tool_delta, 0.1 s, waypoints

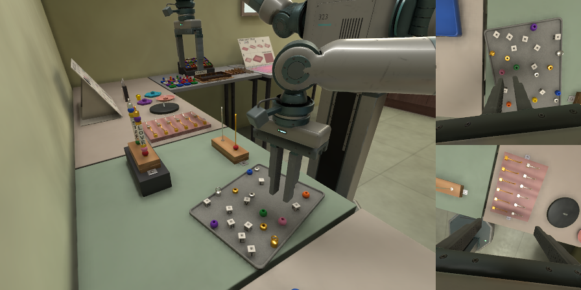R -117 146 967, 0 100 0, -62 0 78, 128. L 123 320 373, 0 100 1, -70 -1 72, 23. Base. Camera 400, -2 47 88, 100 4 0

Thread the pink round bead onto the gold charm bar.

R500501500500500500500 L510480531501501498500 B500500500
